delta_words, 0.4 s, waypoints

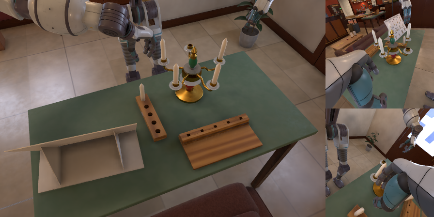R -86 652 791, 0 100 2, 75 -2 66, 35, tips 22 30 153, 34 85 154, 9 86 154. L 415 679 1071, -32 94 12, 35 0 94, 40, tips 22 -16 146, 22 -99 147, 8 -54 93. Base. Camera 941, 0 79 62, 100 0 0

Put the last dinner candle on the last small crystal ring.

R left 15 down 150 near 18 tipnear 2 ccw 2 close 1t500500500i500500500 L right 0 open 1t500500500i500500501m500500500 B500500500
